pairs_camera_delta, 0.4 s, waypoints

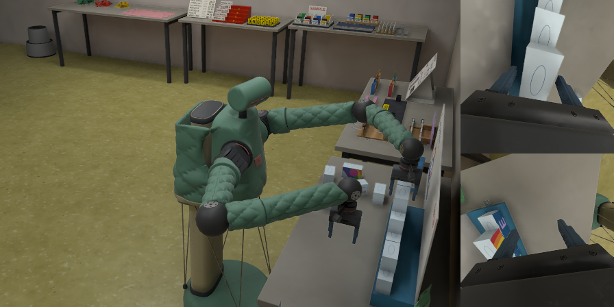R 422 314 1781, -1 89 46, -92 -19 35, 79. L 704 168 1938, -1 89 45, -92 -19 34, 79. Base. Camera 1334, 1 -89 -46

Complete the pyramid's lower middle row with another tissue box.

R: position x=-1 y=+0 z=+0 rotation rx=+0.1 ry=+0.0 rz=+0.0 | L: position x=+0 y=-77 z=-18 rotation rx=+0.2 ry=-1.9 rz=-1.3 | base forward=+0 left=+0 turn_left=+0.0
